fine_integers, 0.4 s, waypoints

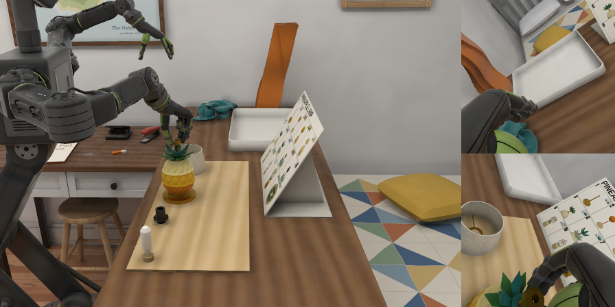R 429 -105 197, 0 2 -100, 78 63 1, 20, tips 15 29 124, 23 65 125, 7 64 125, -10 43 56, -22 42 51. L 355 467 344, 0 0 -100, -100 0 0, 96, tips 15 12 123, 21 -106 124, 4 -106 125, -13 -107 122, -28 -104 102. Base. Camera 458 -1341 650, 10 92 -38, 99 -11 -1
42870,-10487,19716,-13464,-28331,-230,2043,1520,2906,12413,2343,6453,12512,664,6446,12462,-1021,4294,5598,-2191,4158,5103,35462,46724,34370,-22222,22193,-19,9600,1504,1197,12309,2110,-10565,12424,399,-10619,12530,-1256,-10692,12154,-2816,-10436,10223,0,0,0

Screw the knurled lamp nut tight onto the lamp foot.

42940,-10500,17906,-13477,-28331,-233,596,1615,4489,11969,2205,5580,12243,563,5738,12260,-1058,4251,5558,-2151,4154,5098,35489,46743,34342,-22225,22209,-1,9600,1502,1195,12310,2112,-10563,12425,399,-10616,12531,-1257,-10692,12153,-2817,-10434,10224,13,-2,3
